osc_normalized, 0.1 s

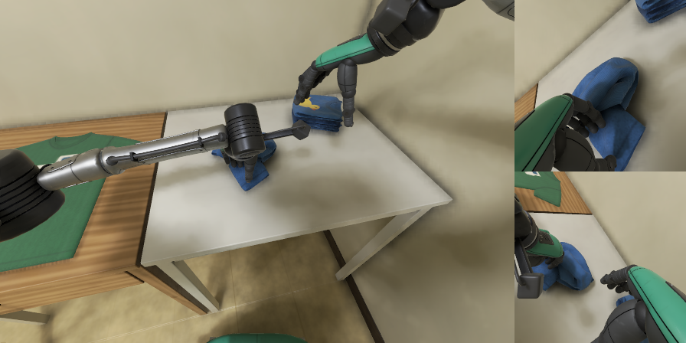R 544 -131 201, -1 0 -100, 73 68 0, 96, tips 15 -12 123, 21 106 124, 4 106 125, -13 107 122, -28 104 102. L 527 28 38, -1 0 -100, -97 -23 0, 40, tips 15 -19 124, 21 -74 125, 4 -74 125, -12 -75 122, -27 -77 109. Base. Head 0 34. Camera 186 0 405, 67 0 -74, 0 -100 0

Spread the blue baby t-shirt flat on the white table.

[0.000, 0.000, 0.000, 0.000, 0.000, 0.000, -1.00, 0.000, 0.000, 0.000, 0.000, 0.000, 0.000, 0.000, 0.000, 0.000, 0.000, 0.000, 0.000, 0.000, 0.000, 0.000, -0.002, -0.003, -0.016, 0.000, 0.000, 0.000, 0.16, 0.000, 0.000, 0.000, 0.000, 0.000, 0.000, 0.000, 0.000, 0.000, 0.000, 0.000, 0.000, 0.000, 0.000, 0.000, 0.000, 0.000, 0.000, 0.000, 0.000]
